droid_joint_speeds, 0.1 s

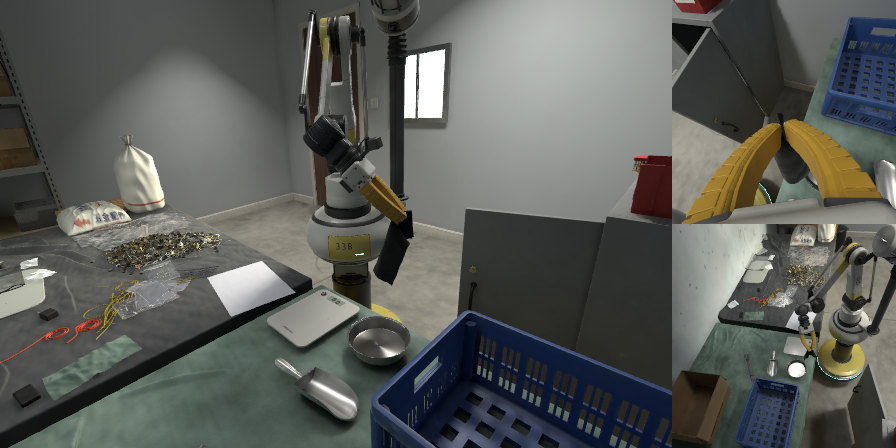R joints 6 11 137 43 84 -83, 482 130 310, 18 66 -73, 96 -26 0, 1. Torso joints 27. Camera 1204 13 565, -94 -5 -34, -3 100 -6

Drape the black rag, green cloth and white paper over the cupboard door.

[-0.46, 0.18, 0.00, 0.01, 0.18, -0.19, 0.96, 0.000]
